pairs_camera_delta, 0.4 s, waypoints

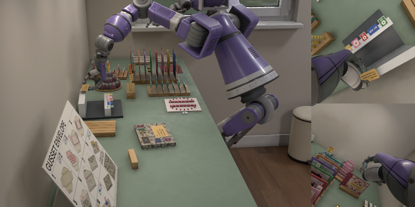R 8 -444 2327, -34 88 33, -94 -29 -19, 0, tips 33 78 94, 28 110 121, 5 40 64, -10 38 59. L -328 -90 1885, -79 57 21, -60 -66 -45, 23, tips 15 -28 124, 24 -66 126, 6 -66 125, -10 -41 66. Base. Camera 730, -1 -93 -37

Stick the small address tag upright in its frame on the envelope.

R: position x=+0 y=+0 z=+0 thumb thumb_x=+0 thumb_y=+0 thumb_z=+1 index index_x=+0 index_y=-1 index_z=+1 middle middle_x=+0 middle_y=+0 middle_z=+0 ring ring_x=+0 ring_y=+0 ring_z=+0 | L: position x=+3 y=-10 z=-3 rotation rx=-6.4 ry=+3.2 rz=-6.7 grip=+1 thumb thumb_x=+0 thumb_y=+0 thumb_z=+0 index index_x=+0 index_y=+0 index_z=+0 middle middle_x=+0 middle_y=+0 middle_z=+0 ring ring_x=+0 ring_y=+0 ring_z=+0 | base forward=+0 left=+0 turn_left=+0.0
